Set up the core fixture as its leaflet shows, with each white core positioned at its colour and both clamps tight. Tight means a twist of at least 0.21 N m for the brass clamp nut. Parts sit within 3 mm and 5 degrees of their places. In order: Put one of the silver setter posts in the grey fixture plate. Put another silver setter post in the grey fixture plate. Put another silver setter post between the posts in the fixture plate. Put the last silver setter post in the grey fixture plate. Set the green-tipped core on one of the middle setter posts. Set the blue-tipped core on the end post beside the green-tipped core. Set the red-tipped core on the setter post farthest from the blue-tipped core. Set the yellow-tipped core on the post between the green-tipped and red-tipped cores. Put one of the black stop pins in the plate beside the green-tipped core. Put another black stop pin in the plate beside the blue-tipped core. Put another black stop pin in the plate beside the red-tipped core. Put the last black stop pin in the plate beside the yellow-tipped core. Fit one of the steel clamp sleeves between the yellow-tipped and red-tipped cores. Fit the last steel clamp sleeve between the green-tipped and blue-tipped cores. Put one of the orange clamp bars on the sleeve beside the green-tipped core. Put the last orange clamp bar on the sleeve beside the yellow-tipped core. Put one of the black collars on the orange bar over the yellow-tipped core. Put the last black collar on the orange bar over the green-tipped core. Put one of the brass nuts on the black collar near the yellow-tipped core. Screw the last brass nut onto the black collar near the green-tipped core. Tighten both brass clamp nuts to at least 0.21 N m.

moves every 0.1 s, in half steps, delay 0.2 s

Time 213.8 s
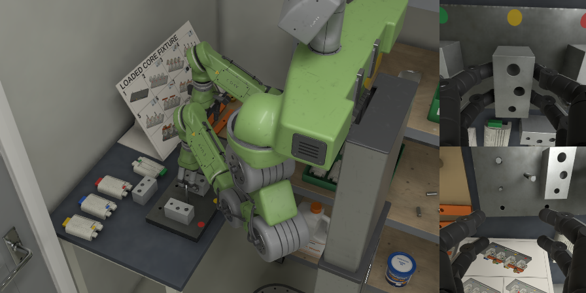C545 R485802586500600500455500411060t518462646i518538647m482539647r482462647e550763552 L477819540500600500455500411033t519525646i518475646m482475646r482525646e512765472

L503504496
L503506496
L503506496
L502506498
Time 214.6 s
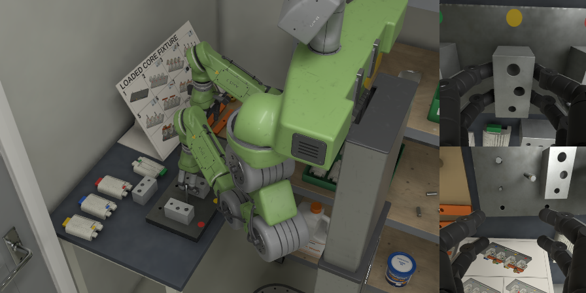C545 R485802586500600500455500411060t518462646i518538647m482539647r482462647e550763552 L477822540500600500455500411033t519525646i518475646m482475646r482525646e512766471

L502506498
L502506498
L502508498
L500506498
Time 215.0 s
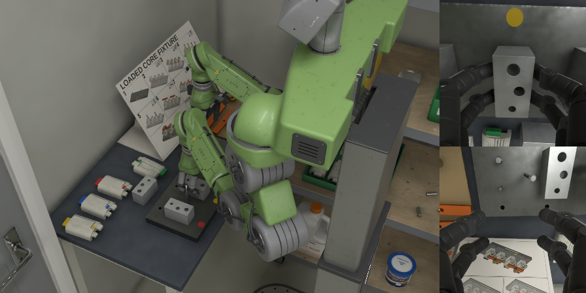C545 R485802586500600500455500411060t518462646i518538647m482539647r482462647e550763552 L478824540500600500455500411033t519525646i518475646m482475646r482525646e512767471

hold
hold
hold
R510500514 Lt500487496i500519494m500519494r500482494
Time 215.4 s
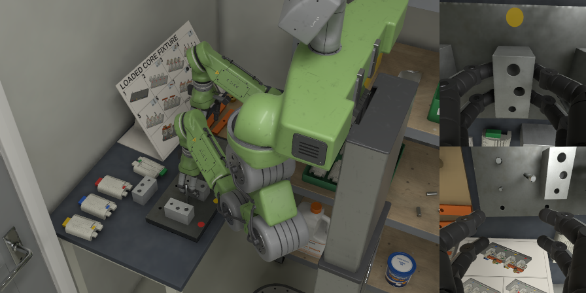C545 R485802586500600500455500411060t518462646i518538647m482539647r482462647e550763552 L477825540500600500455500411033t519525646i518475646m482475646r482525646e512767471

R524500533 Lt500499500i500501500m500501500r500499500
R542498559 Lt500501500i500499500m500499500r500501500
R558498578e512502514 L502500498t500501500i500499500m500499500r500501500
R574498591e513504517 Lt500502500i500499500m500499500r500501500
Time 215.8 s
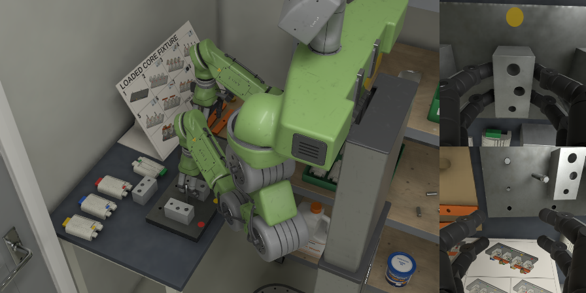C545 R488802591500600500455500411060t518462646i518538647m482539647r482462647e551763553 L477825540500600500455500411036t519526646i518474646m482474646r482526646e512767471

R586498596e513504517 L502496498t500502500i500498500m500498500r500502500
R589496588502500500500e513500517 L502480498t500509500i500491500m500491500r500509500
R584496573 L502458498t500511500i500489500m500489500r500512500
R568496551 L500426498t500508500r500509500
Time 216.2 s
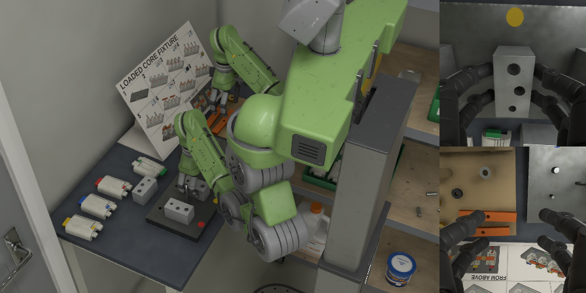C545 R504802610500600499455499411060t518462646i518538647m482539647r482462647e553763556 L477825540500600500455500411041t519529646i518472646m482472647r482528646e512768471

R547498531 L496408497500504500500e494466509
R524498515 L484414499500520500500
L465438502500540500500
L444476504498564500500
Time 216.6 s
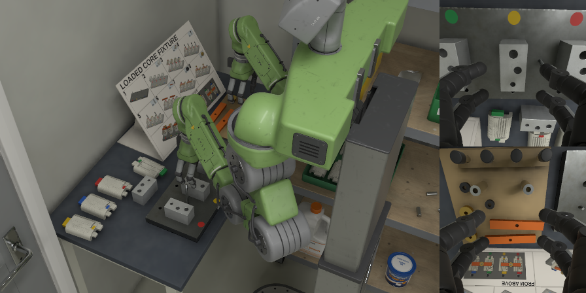C545 R516802620499600500455499411060t518462646i518538647m482539647r482462647e556763558 L477809540500600501452501412060t519538646i518462646m482462647r482538646e511762472

L428506505498582500500
L422528504500594500500
L418536505502598500500
L416540504502600502500
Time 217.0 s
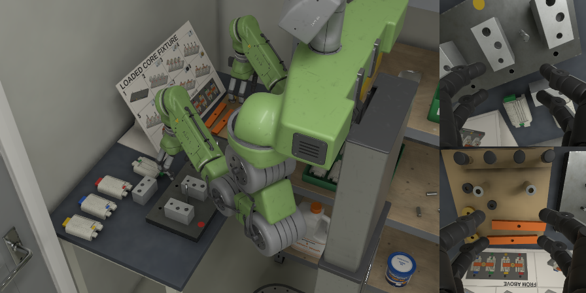C545 R517802621500600500455500411060t518462646i518538647m482539647r482462647e556762558 L467805541501600500421500438060t519538646i518462646m482462647r482538646e506761478

L418540505502598502500
L422540504502594502500
L430540503502582502500
L451538501501558504500
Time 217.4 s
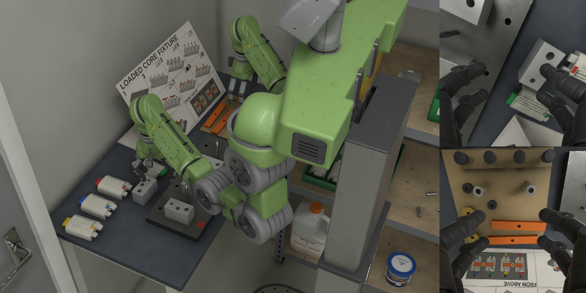C545 R517802621500600500455500411060t518462646i518538647m482539647r482462647e556762558 L447815543502600499401502514060t519538646i518462646m482462647r482538646e496767485

Re500498502 L474534499501534504500e487526506
L490522498502516502500
Re497506504 Le498506500
hold
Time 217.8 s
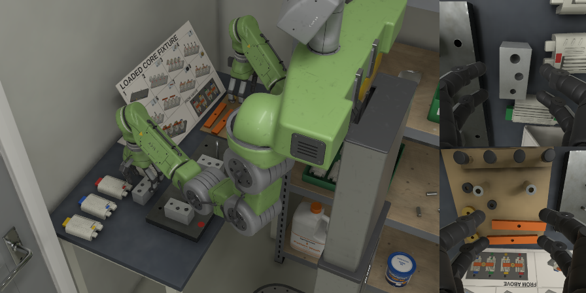C545 R516802621500600500455500411060t518462646i518538647m482539647r482462647e556762558 L438823543501600499413501549060t519538646i518462646m482462647r482538646e490772488

hold
L502518500t500497500i500503500m500503500r500497500
L502536500t500495500i500505500m500505500r500495500
L502538498
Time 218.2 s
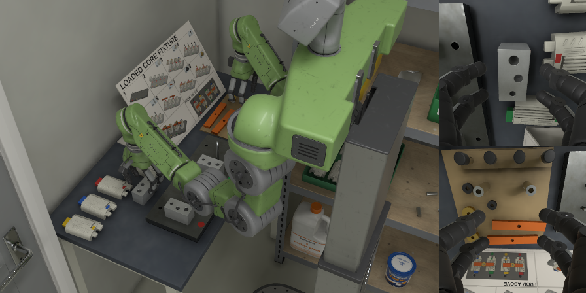C545 R517802621500600500455500411060t518462646i518538647m482539647r482462647e556763558 L438823544500600500413500550060t519538646i518462646m482462647r482538646e490772488

L502528498502500502500t500495500i500505500m500505500r500495500
L503516496t500495500i500505500m500505500r500495500
Lt500495500i500505500m500505500r500495500
Lt500495500i500505500m500505500r500495500
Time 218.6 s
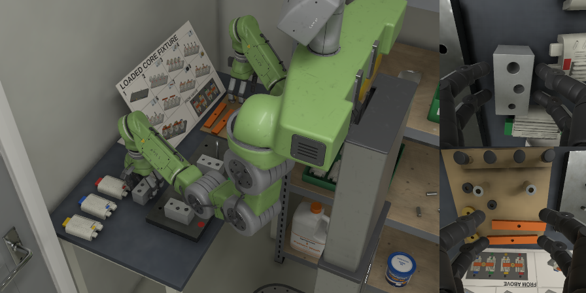C545 R516802621500600500455500411060t518462646i518538647m482539647r482462647e556763558 L438830544500600500413500550051t519533646i518466646m482466647r482534646e490775488

Lt500495500i500505500m500505500r500495500
Lt500501500i500505500m500505500r500495500
L500500498t500501500i500505500m500505500r500495500
Lt500495499i500506499m500506499r500495499
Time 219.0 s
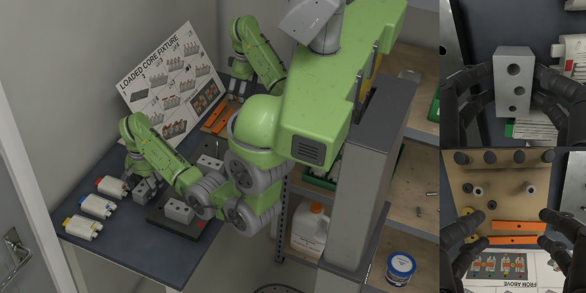C545 R517802621500600500455500411060t518462646i518538647m482539647r482462647e556763558 L438831544499600500413499550039t519527647i518472647m482472647r482528646e491776487

Lt500484496i500519494m500519494r500481494
Lt500476492i500531487m500532487r500468487
Lt500474490i500535484m500536484r500464484
Li500535484m500535484
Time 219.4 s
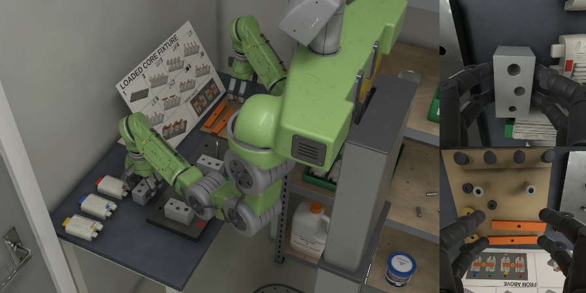C545 R517802621500600500455500411060t518462646i518538647m482539647r482462647e556763558 L438831544499600500413499550034t519525646i518475646m482475646r482525646e491776487

L502496498t500476490
L502480498
L502458498
L502424500500498500500
L509404504500492500500
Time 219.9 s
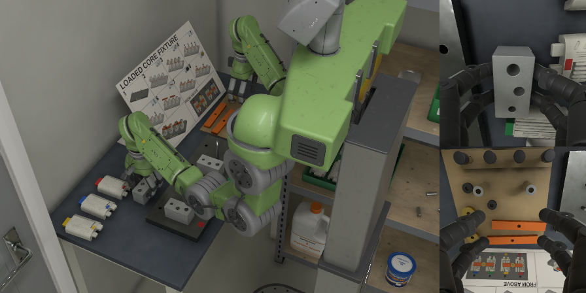C545 R516802621500600500455500411060t518462646i518538647m482539647r482462647e556763558 L438829544500600500413500550034t519525646i518475646m482475646r482525646e491775487

L533404518500476500500
L558420535500460498500
L580444550500444498500
L593462558500432498500e530468522
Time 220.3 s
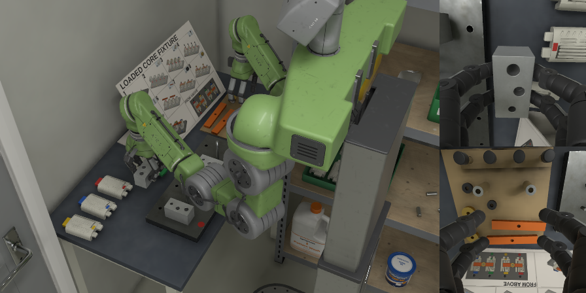C545 R516802621500600500455500411060t518462646i518538647m482539647r482462647e556763558 L442811547499600500408499539033t519525646i518475646m482475646r482525646e491768489

L598472561500426498500e531474528
L598472563500426498500
L598474563500426498500
L598474561500428498500
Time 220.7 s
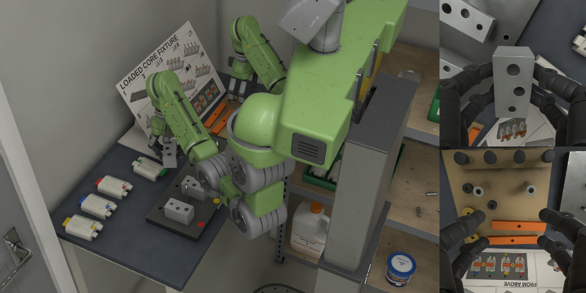C545 R517802621500600500455500411060t518462646i518538647m482539647r482462647e556763558 L461804559499600500400499491033t519525646i518475646m482475646r482525646e498761493

L598472561500428500500
L598472561502428500500
L595478559502430498500
L590488554502432498500
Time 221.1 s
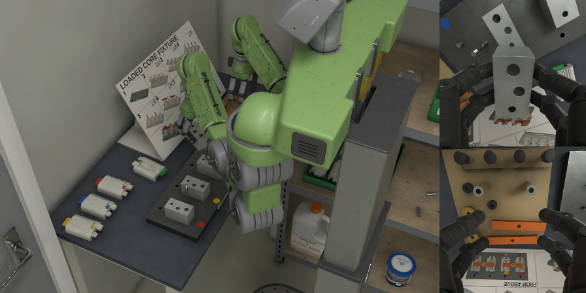C545 R516802621500600500455500411060t518462646i518538647m482539647r482462647e556763558 L482799573499600499418499442033t519525646i518475646m482475646r482525646e504753500

L569518542502446498500
L548550527502464498500
L522580512500482498500
L506592501
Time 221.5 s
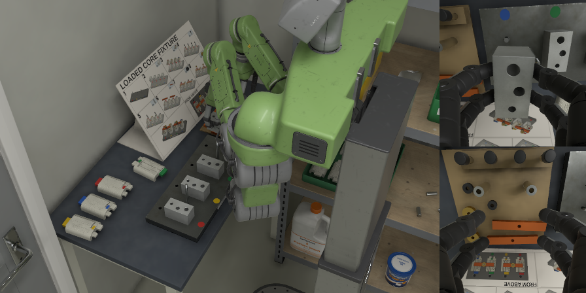C545 R517802621500600500455500411060t518462646i518538647m482539647r482462647e556763558 L499800584499600500450499413033t519525646i518475646m482475646r482525646e510747508

L499580496
L499554496504500501500
L499526496
hold
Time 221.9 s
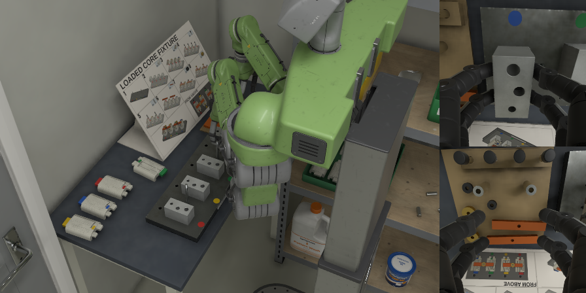C545 R516802621500600500455500411060t518462646i518538647m482539647r482462647e556763558 L500816585500600499455499411033t519525646i518475646m482475646r482525646e511754509

hold
hold
hold
hold
L501496496
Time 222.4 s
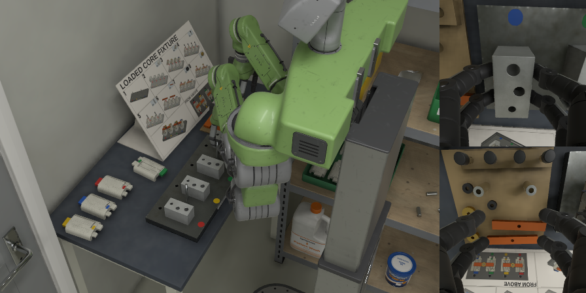C545 R517802621500600500455500411060t518462646i518538647m482539647r482462647e556763558 L500820585500600500455500411033t519525646i518475646m482475646r482525646e512756508

hold
L501496496
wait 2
L501498496
L501502496
L501506496
L501506496
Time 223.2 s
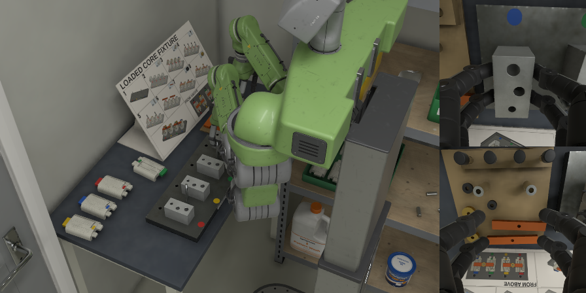C545 R517802621500600500455500411060t518462646i518538647m482539647r482462647e556763558 L500820585500600500455500411033t519525646i518475646m482475646r482525646e511756508

L501506496
L501506496
L500506498
L500506498
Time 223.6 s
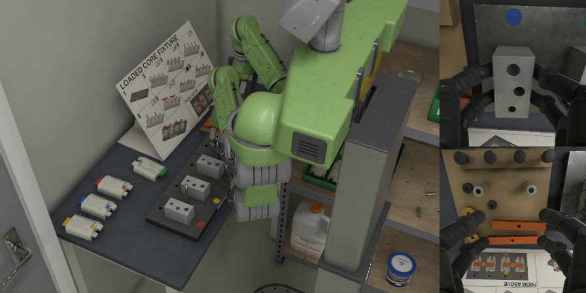C545 R517802621500600500455500411060t518462646i518538647m482539647r482462647e556763558 L500822585500600500455500411033t519525646i518475646m482475646r482525646e511757508

L501506496
L501506496500500500500
L501506496
L501506496
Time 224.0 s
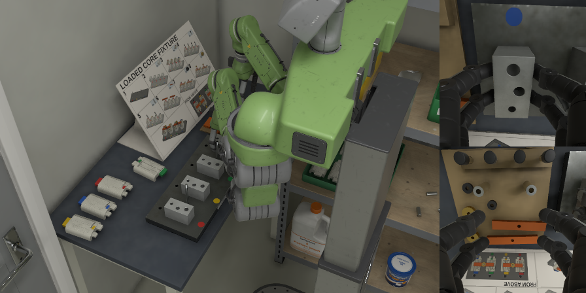C545 R517802621500600500455500411060t518462646i518538647m482539647r482462647e556763558 L500824585500600500455500411033t519525646i518475646m482475646r482524646e511758508

hold
L501500496
hold
hold
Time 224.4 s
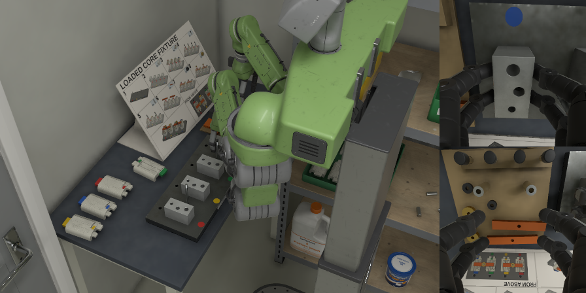C545 R517802621500600500455500411060t518462646i518538647m482539647r482462647e556763558 L500825585500600500455500411033t519524646i518475646m482475646r482524646e511758508

Rt500494500i500506500m500505500r500494500 L501502496t500488496i500519494m500519494r500482494
R500498498t500489500i500512500m500511500r500489500 L501500496t500501500i500501500m500501500r500499500
Rt500484500i500516500m500516500r500484500 Li500499500m500499500r500501500
Rt500483500i500518500m500518500r500482500 Lt500501500i500499500m500499500r500501500
Rt500483500i500518500m500518500r500482500 Lt500501500i500499500m500499500r500501500
Rt500484500i500518499m500518499r500482499 L500496498t500503500i500498500m500498500r500502500
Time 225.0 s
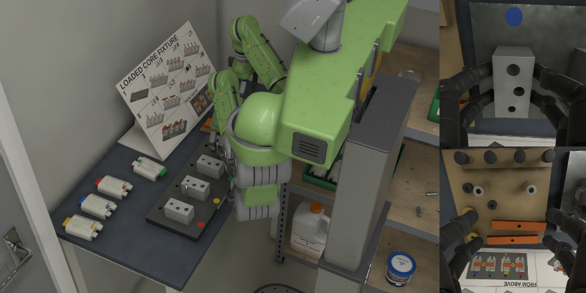C545 R517802621500600500455500411081t518451647i518548647m482548647r482452647e556763558 L500825585500600500455500411037t519526646i518473647m482473647r482526646e511758508

Rt500487500i500514499m500514499r500486499 L500480498t500509500i500492500m500492500r500509500
L500458498t500511500i500488500m500488500r500511500
Rt500496500 L500430498i500491500m500491500
Rt500499500 L501406496e500468502
